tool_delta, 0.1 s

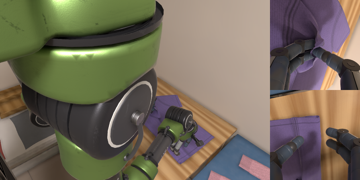R 232 733 531, 1 100 0, -81 0 -59, 40, tips 0 -29 145, 12 28 147, -12 28 147. L 130 771 818, 45 76 46, 53 -65 54, 0, tips 0 4 140, 12 -6 144, -12 -7 144. Base. Camera 819, 3 63 78, 100 -5 0

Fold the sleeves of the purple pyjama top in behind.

R500500500500500500501t500500501i500500500m500500500 L499500505t500480488i500517491m500517491 B500500500
